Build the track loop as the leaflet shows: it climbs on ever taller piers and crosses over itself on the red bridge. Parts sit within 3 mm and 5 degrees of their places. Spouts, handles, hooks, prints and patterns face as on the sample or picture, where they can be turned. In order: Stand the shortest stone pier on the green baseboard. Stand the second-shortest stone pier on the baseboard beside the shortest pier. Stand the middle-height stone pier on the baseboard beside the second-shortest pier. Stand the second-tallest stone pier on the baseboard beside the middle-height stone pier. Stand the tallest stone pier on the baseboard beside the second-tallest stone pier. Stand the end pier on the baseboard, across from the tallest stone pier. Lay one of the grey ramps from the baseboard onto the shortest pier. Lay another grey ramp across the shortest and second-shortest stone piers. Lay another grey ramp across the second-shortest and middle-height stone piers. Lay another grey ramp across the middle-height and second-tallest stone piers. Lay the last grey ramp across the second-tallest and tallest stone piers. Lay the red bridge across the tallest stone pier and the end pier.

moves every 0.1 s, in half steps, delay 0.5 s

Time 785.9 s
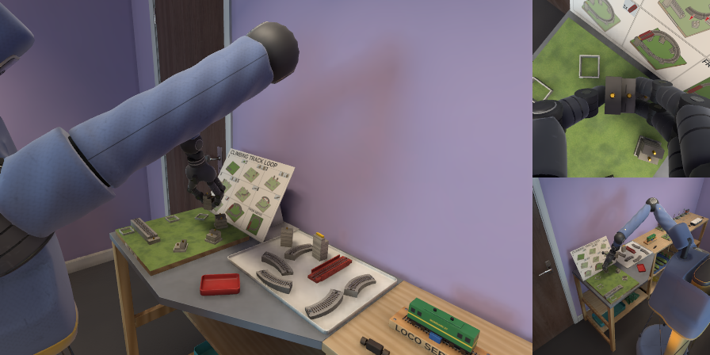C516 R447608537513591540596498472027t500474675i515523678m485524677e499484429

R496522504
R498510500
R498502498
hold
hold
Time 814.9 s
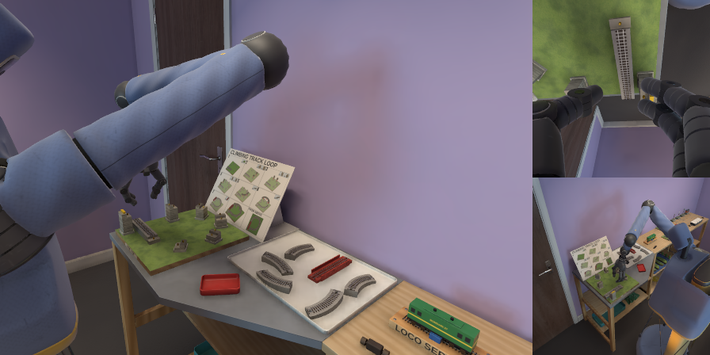C516 R396595510489596526413504451046t500465676i515534678m485534678e497486434

R596486459504522492500e530490415
R598490459504524492500e514466405
R598490459504524494500e512468403
R594490460504524496500e524494407
R596492461504524498500e532516410
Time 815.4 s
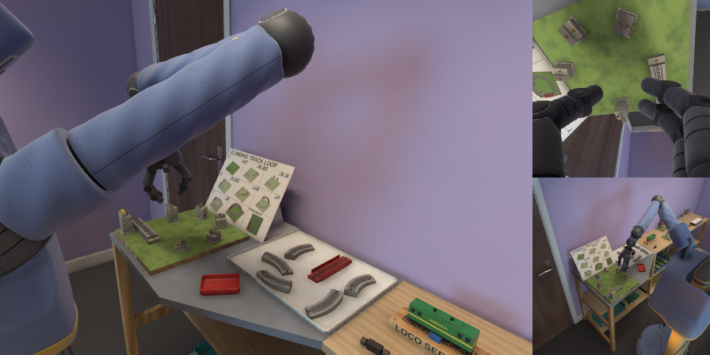C516 R422588499502595531406512468046t500465676i515534678m485534678e507480412

R600496461504524498500e534526410
R600498459502522500500e530530411
R598500459500522502500e524526411
R600500461498524502500e510502409
R598502461498524504500e504502414
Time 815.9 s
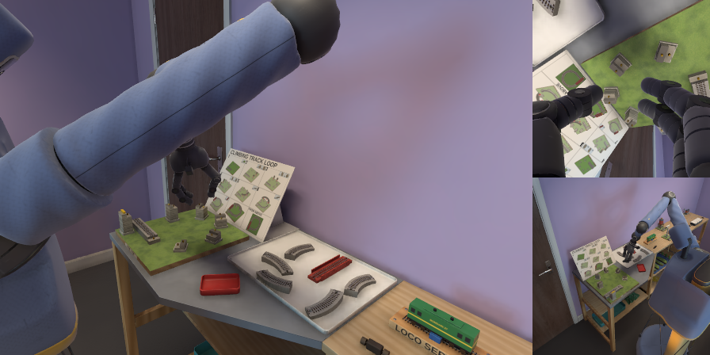C516 R452585488514593533402518491046t500465676i515534678m485534678e513475388

R596502461498522506500e510520419
R598506459496522508500e519538425
R602508461494522508500e519540435
R600510461494522508500e515540445
R596512463492522510500e512534453
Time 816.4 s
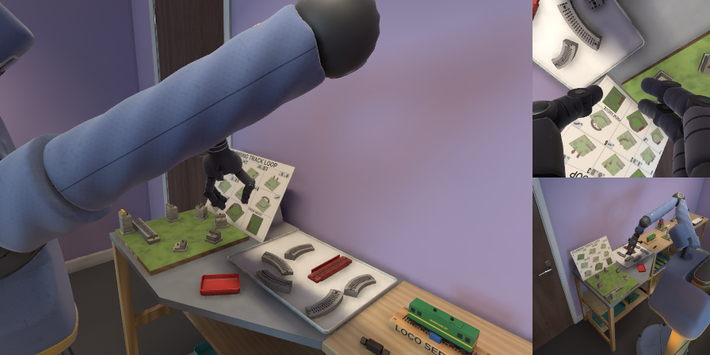C516 R480586477519593531402516512046t500465676i515534678m485534678e520480364

R596514461492522510500e510532459
R598516463492522510500e511532467
R596520463490520510500e507522480
R596526463490520510500e498498492
R596530463490520508500e498496500
